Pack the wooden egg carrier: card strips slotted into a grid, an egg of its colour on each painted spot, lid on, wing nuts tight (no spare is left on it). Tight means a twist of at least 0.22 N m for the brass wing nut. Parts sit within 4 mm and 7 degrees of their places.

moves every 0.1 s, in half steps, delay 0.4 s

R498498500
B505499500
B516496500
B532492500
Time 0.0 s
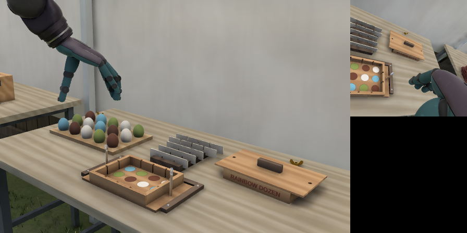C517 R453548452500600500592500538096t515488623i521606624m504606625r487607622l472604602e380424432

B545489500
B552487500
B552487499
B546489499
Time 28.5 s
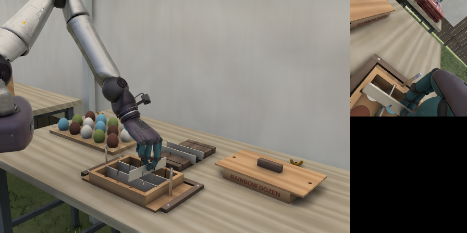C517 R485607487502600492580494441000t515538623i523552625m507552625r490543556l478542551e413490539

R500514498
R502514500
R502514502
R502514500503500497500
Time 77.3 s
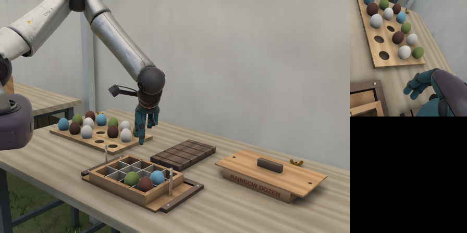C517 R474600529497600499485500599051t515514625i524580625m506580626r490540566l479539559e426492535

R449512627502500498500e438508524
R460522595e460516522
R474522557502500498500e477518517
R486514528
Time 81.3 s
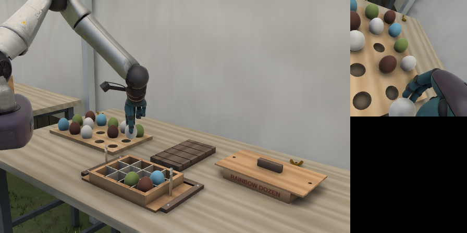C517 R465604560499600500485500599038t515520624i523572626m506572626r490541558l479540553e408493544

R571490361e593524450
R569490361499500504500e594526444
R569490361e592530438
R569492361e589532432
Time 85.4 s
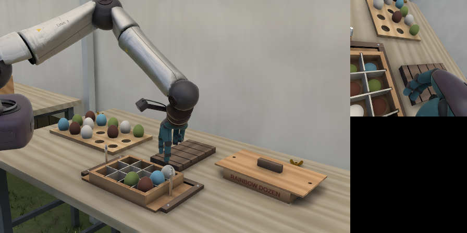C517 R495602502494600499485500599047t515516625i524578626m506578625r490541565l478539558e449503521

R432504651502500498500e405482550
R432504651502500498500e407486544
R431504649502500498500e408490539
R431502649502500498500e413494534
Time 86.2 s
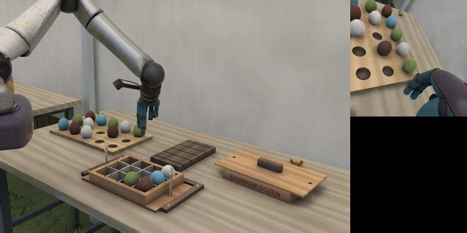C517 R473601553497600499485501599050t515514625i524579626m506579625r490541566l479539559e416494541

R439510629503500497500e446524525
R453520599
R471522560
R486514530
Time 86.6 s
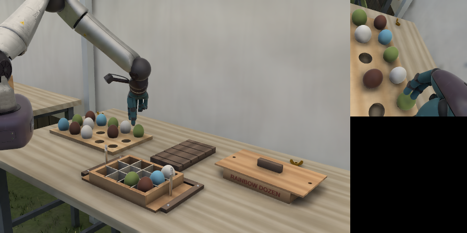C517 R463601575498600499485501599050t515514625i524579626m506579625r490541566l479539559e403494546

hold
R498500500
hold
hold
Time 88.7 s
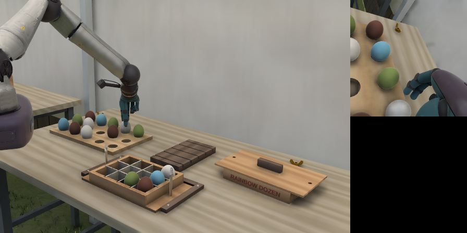C517 R453611599500600500485500599049t515515625i524579626m506579625r490541566l479539559e397502552

Rt501505499i499497499m500499500
Rt501511498i499496499m500499499r500500498l500500498
Rt501515497i499494499m500497498r500500497
Rt501513498m500496498l501500497
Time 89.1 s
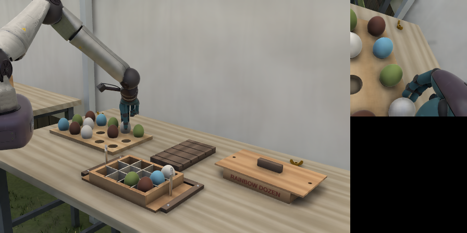C517 R453614599500600500485500599039t515519625i524573626m506573625r490541566l479539559e398503552

R498496498i499493499m500495499r500500497
R500486498r500500497l501501498e492498500
R499470496l500500498e489488496
R503450479r500500497l500500498e491470488
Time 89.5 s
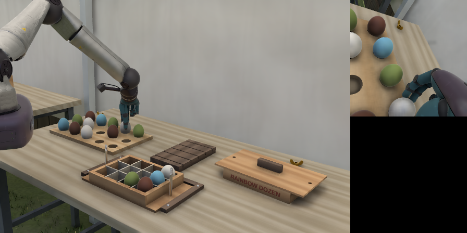C517 R453614598500600500485500599038t515520624i524573626m506573625r490541564l479539558e398504552

R513432448500500502500e497450476
R522432409r500501497l500501498e509444469
R533448374499500504500e525448466
R538468352e540462468
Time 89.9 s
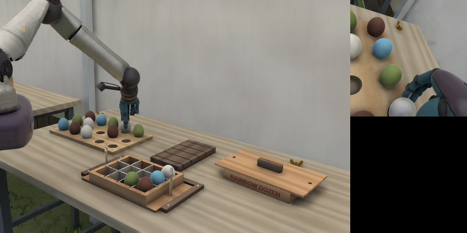C517 R453612598500600500485500599038t515520624i524573626m506573625r490540561l479540555e397503552

R542484341499500504500m500495498r500501498l500501498e553474471
R541492339e562484474
R541496339499500504500e570492474
R541498337r500501499e576498472
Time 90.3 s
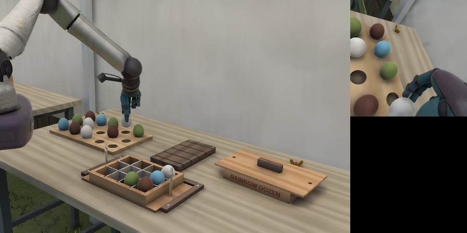C517 R456603589500600500485500599038t515520624i524573626m506573625r490541559l479540553e398494547

R541498337e581504469
R541498337498500502500e586510464
R539498337499500504500e590514461
R541498339e594520454
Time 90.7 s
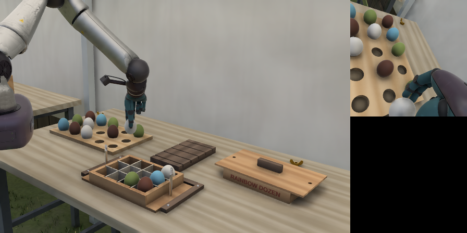C517 R464600559498600500485500599038t515520624i524572626m506573625r490542557l478541551e408490542

R541498339e599524447
R541500339500500502500e599528440
R540502341499500504500e600534434
R534510361e588538437
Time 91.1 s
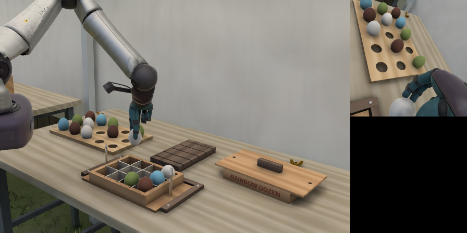C517 R470600536497600499485500599038t515520624i524572626m506573625r490543556l478542551e422491536

R525522394e570538449
R513526433e548532467
R505518468
hold
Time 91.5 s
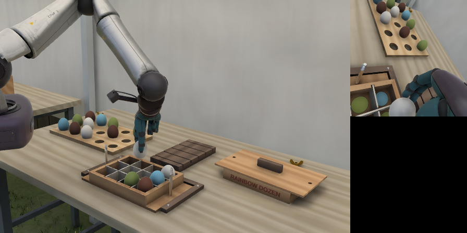C517 R478600505495600499485500599038t515520624i524572626m506573625r490543556l478542551e439495527

hold
hold
R500498498
hold
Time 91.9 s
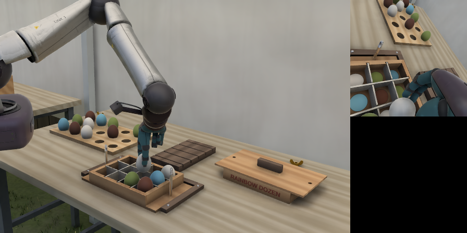C517 R481604491493600499485500599038t515520624i524572626m506573625r490543556l478542551e448501520

R500508498
R500524498
R500538498
R500544498
R500538498e516530498
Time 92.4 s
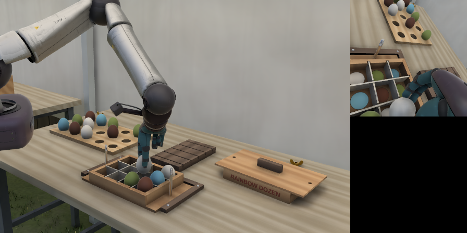C517 R481604491494600499485500599038t515520624i524572626m506573625r490543556l478542551e449501520

R500524498
Rt500506499i500496499m500497499
R500502498t499500500i500499500m500499500
Rt500498500i500502500m500502500
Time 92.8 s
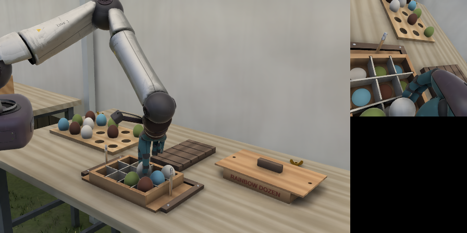C517 R482610491493600499485500599038t515520624i524572626m506573625r490543556l478542551e451504519

Rt500496500i500504500m500504500
hold
Ri500504500m500502500r500499501l500499501
R498498498i500502500r500497503l501498503
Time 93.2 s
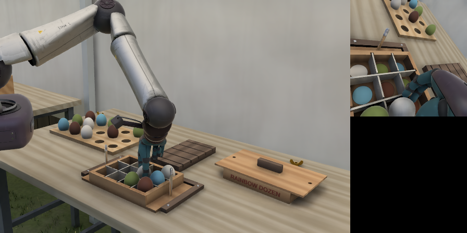C517 R482612491493600499485500599039t515520624i524573626m506573625r490543556l478542551e452507519

Ri500501500r500498506l501498505
Ri500499500
Rr500500503
Rt500501500r500500502l500500502
R498500500r500500502
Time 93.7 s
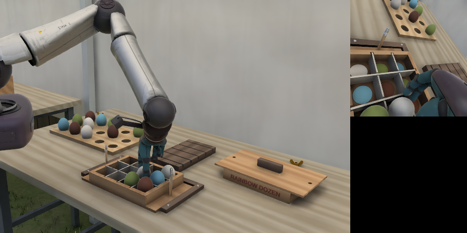C517 R482612491494600499485500599047t515516624i524578626m506577625r490541557l478540552e452507519

Rr500500502l500500502
Rr500500502l500500502
Rr500500502
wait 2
R498472500
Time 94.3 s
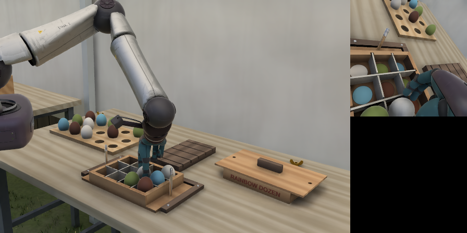C517 R482612491494600499485500599046t515516624i524577626m506577625r490540563l478539557e452507519

R494448510
R481430541e447444529
R464430578502500498500t500497500i500503500m500503501e421438549
R450450614e402442564
R441472637502500498500m500503500e392450566
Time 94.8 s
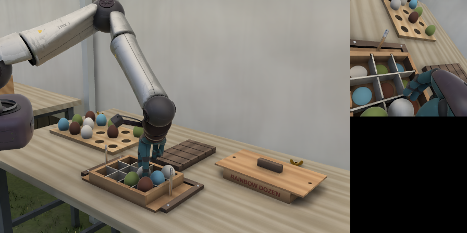C517 R482610491494600499485500599046t515516624i524577626m506577625r490540566l478539559e452506519

R435490648502500498500t500499500e389460562
R432498653e388466556
R432502653502500498500e388472550
R432504653501500496500e390476541
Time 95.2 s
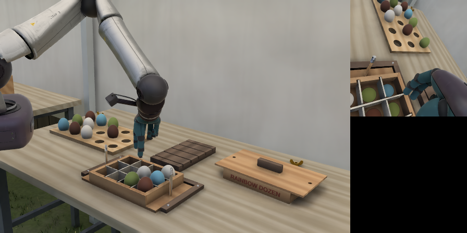C517 R476600505495600499485500599050t515514624i524580626m506579626r490540566l478539559e440496526

R434504652e395482534
R434502652e400486529
R434504652502500498500e405492524
R434504652502500498500e411498522
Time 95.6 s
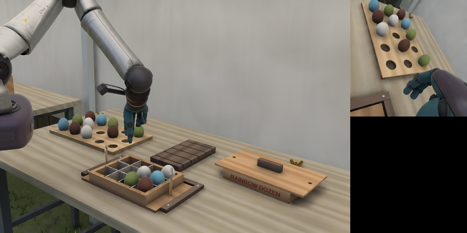C517 R465600531496600499485500599052t515514624i524580626m506580625r490540566l478539559e421490536

R434504651501500496500e418504519
R437506646e428510518
R449516616e447518520
R463524582503500497500
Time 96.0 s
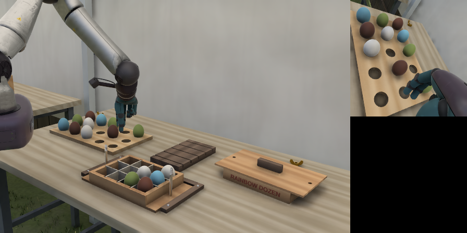C517 R454601557498600499485501599052t515514624i524580626m506580625r490540566l478539559e404487541

R479522544
hold
hold
hold
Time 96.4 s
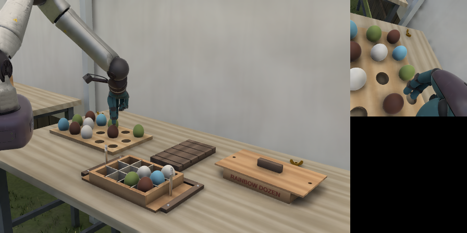C517 R445602579499600499485501599052t515514624i524580626m506580625r490540566l478539559e392489545

hold
hold
hold
R501498496
hold
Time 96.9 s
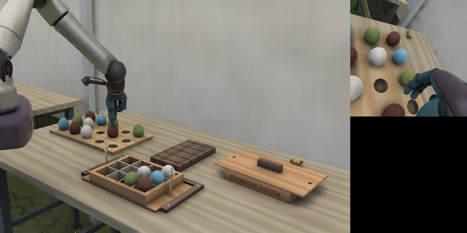C517 R443605585500600500485500599052t515514624i524580626m506580625r490540566l478539559e390491546

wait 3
R499514496
R499530496500502500500
R499544496
R498544498t500505500i500494500m500495500
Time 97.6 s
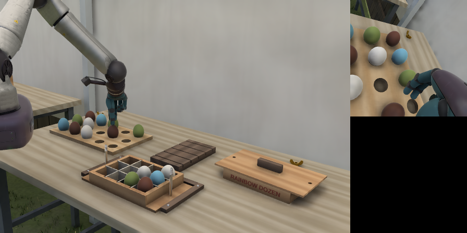C517 R443605585500600500485500599052t515514624i524580626m506580625r490540566l478539559e390491546

R497532497
R498516498t500505500i500494500m500495500
Rt500504500i500493500m500495500
R500500498t500504500i500493500m500495500
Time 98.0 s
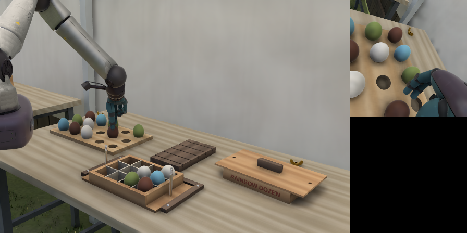C517 R443610584500600500486500599051t515514624i524580626m506580625r490540566l478539559e391494548

Rt500499500i500498499m500495500
Rt500503500i499497499m500499500
Rt501508499i499495499m500498499r500500499l501500499
Rt501513498i499493499m500497499r500500497l501500497
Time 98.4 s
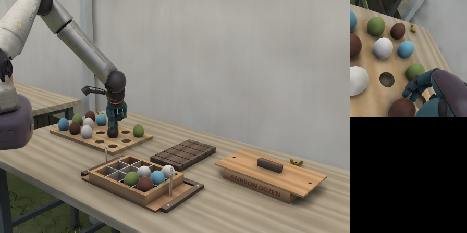C517 R443614584500600500486500599041t515518625i524573626m506574625r490540566l478539559e393496549

Rt501513498m500496499
R500496498t501513497i499491498m500494498r500500497
R501488496r500500497l501500498
R501472496t501512498l501501498e488484492
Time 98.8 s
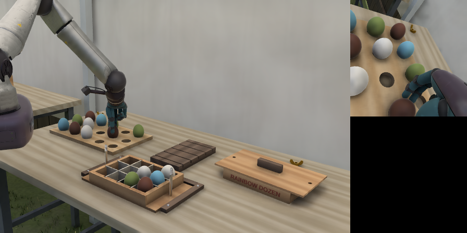C517 R443614584500600500486500599039t515519625i524571626m506572625r490540565l479539559e393496549

R509456477r500500497l500501498e494474485
R525444449498500502500m500495499r500500497l500500498e507466478
R546448414e531466474
R564462383499500504500t501513498i499492499r499501498l500501498e556476477
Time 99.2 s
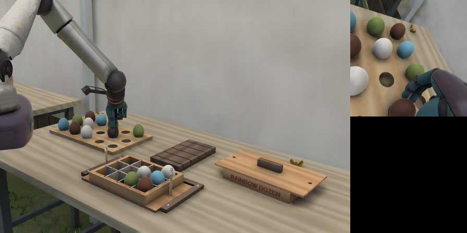C517 R443613584500600500486500599037t515519624i524571626m506572625r491540561l479539555e393496549

R572476367e573490479
R575486360e584500481
R574490358499498504500r500501499l500501499e592508479
R576490356e597514476
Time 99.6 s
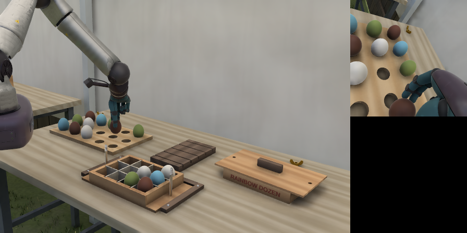C517 R448604575499600500486500599038t515519624i524571626m506572625r491540558l479540553e394491546

R576492356499500504500e600518471
R576492357t502513498r500501499e603522464
R576492357e603526458
R576492357500500502500e604528452
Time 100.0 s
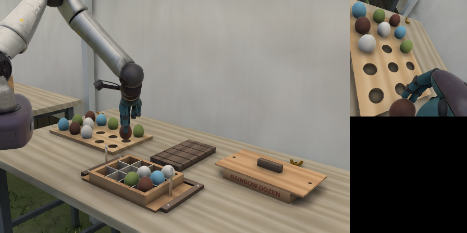C517 R461602552497600499486500599037t514519624i524571626m506572625r490541557l478541552e407490542

R576494357499500504500e604532443
R575496360e603536438
R564504377e589540441
R547516407500500502500
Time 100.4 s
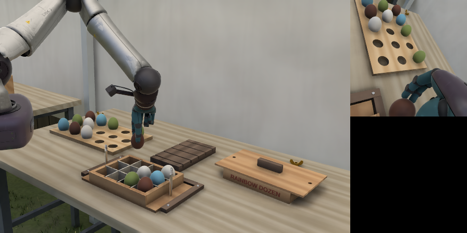C517 R474601528496600499486500599037t515519624i524571626m506572625r490542556l478542551e424493537

R528522442
R514516470
hold
hold
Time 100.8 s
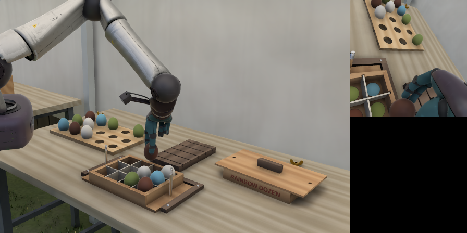C517 R486601506494600499486500599037t515519624i524571626m506572625r490542556l478542551e441499527

hold
hold
hold
R498498500
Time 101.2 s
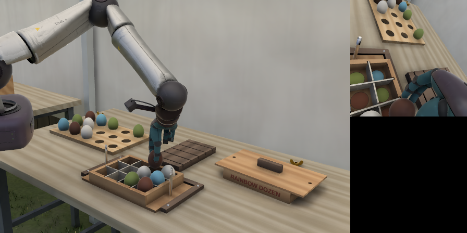C517 R489604500493600499486500599037t515519624i524571626m506572625r490542556l478542551e447502522

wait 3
R498516500
R498534500
R498546500498498500500e515534505
R500544498e515534505
R498530498500500500500
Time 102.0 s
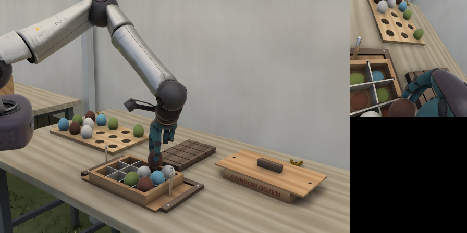C517 R489604501493600499486500599037t515519624i524571626m506572625r490542556l478542551e447502523

R498518498t501510499i499494499m500496499r500501500
Rt500503500i500498500m500499500
R500500498t500499500i500501500m500501500r500499500
Rt500497500i500503500m500503500r500499500
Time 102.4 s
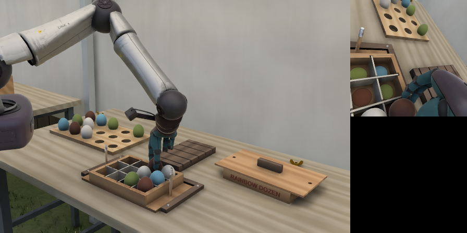C517 R489611501493600498485501599037t515519624i524571626m506572625r490542556l478542551e449507523

R500496498t500496500i500505500m500505500
hold
Rt500500499i500505500r500499502l500499501
Rt500501500i499503499r500499506l500499503
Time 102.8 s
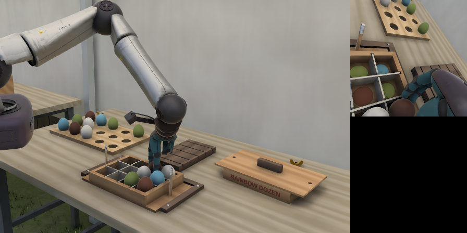C517 R489612501493600499486500599040t515517625i525572626m507573625r490542556l478542551e450508523

Rt500502500i499501499l500499503
R498486498l501498506
R498464500r500500502l500499503
R488444519r500500502l500500503e467462516
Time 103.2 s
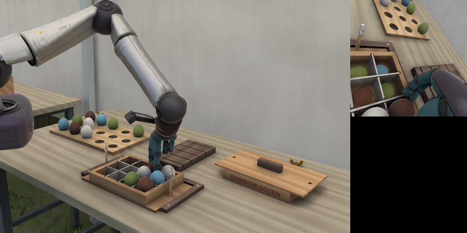C517 R489612501493600499486500599047t515515624i524577626m507577625r490541557l478541552e450508523

R472432547500500498500r500500502l500500502e442446532
R451440583t500498500i500502500m500503500r500500502e419442547
R437456611r500500502e404444555
R429478627502498498500t500498500i500502500l501500501e398456556
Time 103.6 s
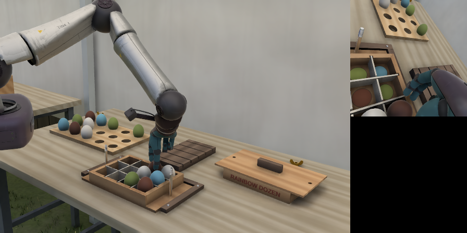C517 R489609501493600499486500599046t515516625i524577625m507577625r490541563l478539557e449506523

R424492636e395464553
R423500637502500498500e396470548
R423502637e397474542
R423502637e400480537
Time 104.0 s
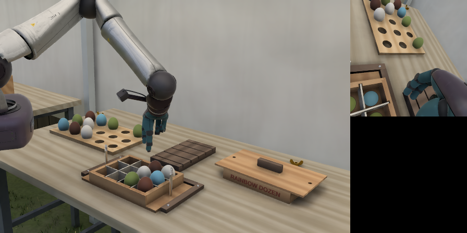C517 R481600516494600498486501599050t515515625i524579625m507580625r490541565l478539559e437497529

R423502637502500498500e402484531
R423502637e405486524
R422502635e408490521
R423502637502500498500e414496518
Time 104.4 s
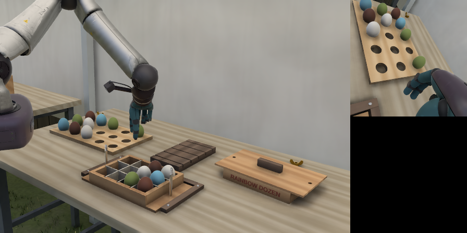C517 R468600539496600499486501599051t515514625i524579625m507580625r490541566l479539559e420491538

R423502637e418500517
R423502637502500498500e423504513
R423502637502500498500e427510515
R423502637501500496500e433516513
